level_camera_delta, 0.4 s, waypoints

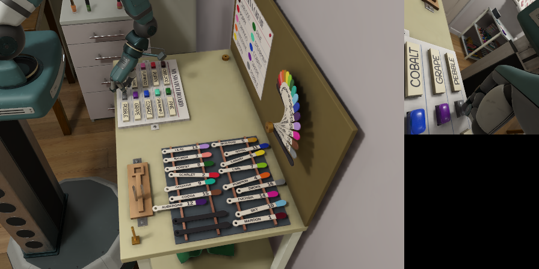R -254 800 902, -14 99 8, -63 -2 -77, 0, tips 21 43 80, 18 44 123, 6 44 75. Base. Camera 1633, 1 75 67, 100 -2 0

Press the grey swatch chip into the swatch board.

R504498502501499500500t500501500i499506502m500500500 B500500500
